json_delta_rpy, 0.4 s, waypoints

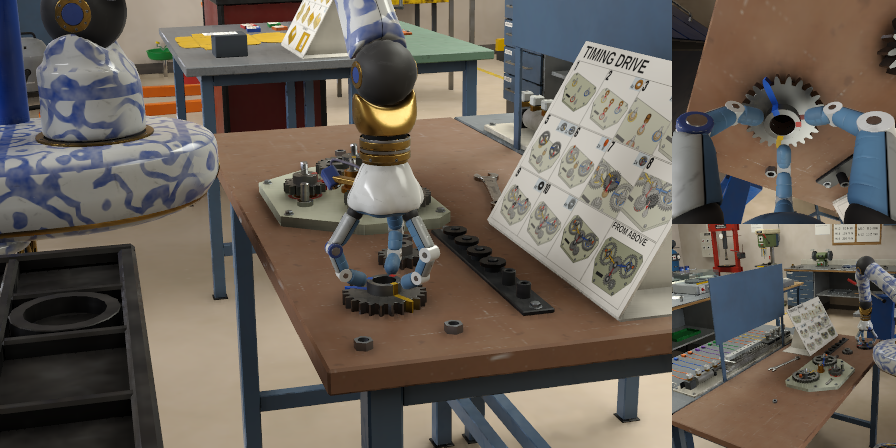R 389 -308 27, 0 0 -100, 100 6 0, 50, tips 0 -33 134, 29 17 134, -29 17 134. Base. Camera 71 -1472 452, 21 94 -28, 97 -22 -3

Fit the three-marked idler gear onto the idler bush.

{"arm": {"position": {"x": -0.4, "y": 0.3, "z": -11.1}, "rotation": {"roll": 0.0, "pitch": -0.1, "yaw": 0.0}, "grip": 0.28, "thumb": {"thumb_x": 0.0, "thumb_y": 1.6, "thumb_z": -0.5}, "index": {"index_x": -6.3, "index_y": -3.7, "index_z": -1.5}, "middle": {"middle_x": 6.7, "middle_y": -4.1, "middle_z": -1.5}}}
